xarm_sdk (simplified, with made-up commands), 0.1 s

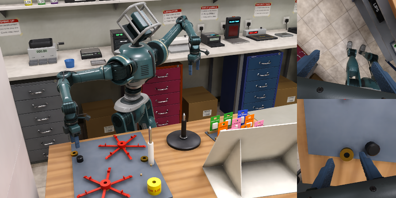R 51 -636 78, 0 1 -100, 92 -39 -1, 54. L 328 257 244, 0 0 -100, 0 -100 0, 110. Base. Camera 1074 -1482 907, -49 76 -42, 85 53 -3
right.set_servo_cartesian([51.2, -636.5, 77.7, -179.6, -0.5, 67.1])
right.set_gripper_position(414)
left.set_servo_cartesian([327.6, 256.9, 244.3, 180.0, 0.0, 0.0])
left.set_gripper_position(850)
base.move(0.0, 0.0, 0.0)

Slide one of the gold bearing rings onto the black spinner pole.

right.set_servo_cartesian([42.1, -642.3, 63.0, -179.3, 0.0, 67.6])
left.set_servo_cartesian([327.9, 256.8, 244.3, 180.0, 0.0, 0.0])
base.move(0.1, 0.1, 0.0)
